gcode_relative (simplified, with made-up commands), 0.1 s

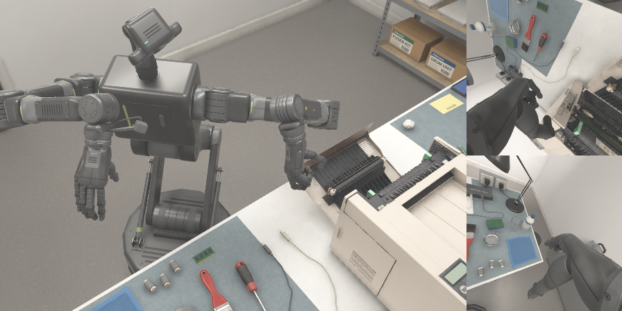R 475 27 387, 0 0 -100, 100 0 0, 96, tips 15 -12 123, 21 106 124, 4 106 125, -13 107 122, -28 104 102. L 275 539 317, 4 81 -58, -63 47 62, 26, tips 16 -19 107, 16 -75 108, 6 -43 74, -10 -40 66, -22 -39 59. Camera 1076 442 1264, -66 -11 -74, -16 99 0

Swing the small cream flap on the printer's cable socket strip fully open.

T2 G91 G1 X-0.4 Y3.9 Z-4.0 A2.3 B1.4 C-3.0 S25.7
